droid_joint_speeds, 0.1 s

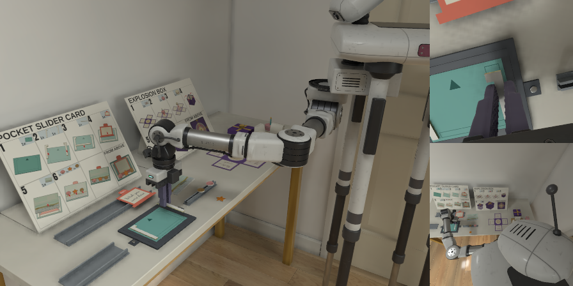R joints -79 90 87 82 91 93 19, 706 362 843, 1 0 -100, -37 -93 0, 9. Torso joints 569. Base. Camera 356 1326 1451, 19 -91 -38, -98 -21 1

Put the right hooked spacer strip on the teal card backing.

[-0.01, -0.01, 0.01, 0.01, 0.01, -0.02, -0.05, 0.94, 0.000, 0.000, 0.000, 0.00]
